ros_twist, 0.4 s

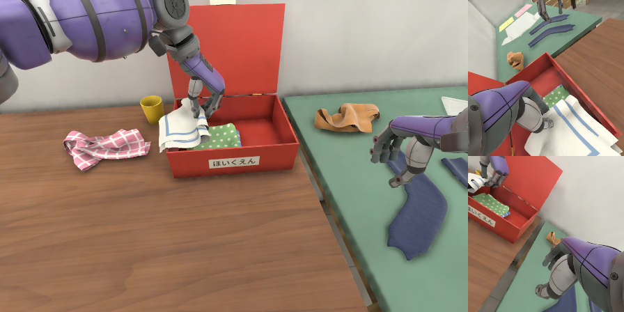R 489 -221 134, 1 0 -100, 98 18 1, 40, tips 15 19 125, 21 74 125, 4 74 125, -13 75 121. L 622 157 119, -7 29 -96, -24 92 30, 0, tips 16 -38 125, 20 -54 125, 4 -52 126, -12 -47 122. Base. Head 9 46. Camera 192 12 431, 69 10 -72, 15 -99 0

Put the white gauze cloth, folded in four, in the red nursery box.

right_twist: {linear: {x: 0.000, y: 0.000, z: 0.000}, angular: {x: 0.00, y: 0.00, z: 0.00}}
right_gripper: {position: 0.040}
right_thumb: {thumb_x: 0.000, thumb_y: 0.000, thumb_z: 0.000}
right_index: {index_x: 0.000, index_y: 0.000, index_z: 0.000}
right_middle: {middle_x: 0.000, middle_y: 0.000, middle_z: 0.000}
right_ring: {ring_x: 0.000, ring_y: 0.000, ring_z: 0.000}
left_twist: {linear: {x: 0.014, y: -0.050, z: -0.019}, angular: {x: 0.14, y: 0.03, z: 0.00}}
left_gripper: {position: 0.000}
left_thumb: {thumb_x: 0.000, thumb_y: 0.000, thumb_z: 0.000}
left_index: {index_x: 0.000, index_y: 0.000, index_z: 0.000}
left_middle: {middle_x: 0.000, middle_y: 0.000, middle_z: 0.000}
left_ring: {ring_x: 0.000, ring_y: 0.000, ring_z: 0.000}
cmd_vel: {linear: {x: 0.000, y: 0.000}, angular: {z: 0.000}}
head: {pan: 0.00, tilt: 0.00}
